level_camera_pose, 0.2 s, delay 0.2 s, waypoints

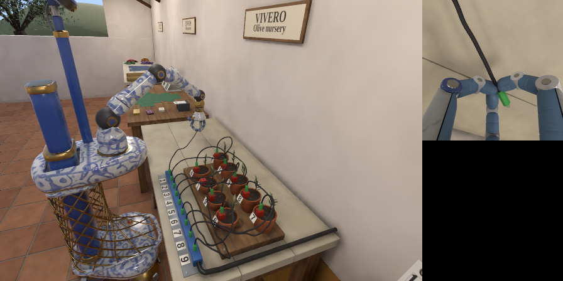R -64 620 1369, 0 100 -1, -31 1 95, 2, tips 0 -1 131, 12 9 131, -10 5 130. Base. Camera 680, 1 45 89, 100 -3 0
R484655592500600499469501595002t500500500i500500500m500500500 B500500500

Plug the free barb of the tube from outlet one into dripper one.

R480631579500600499469501595000t500508494i489492492m509495493
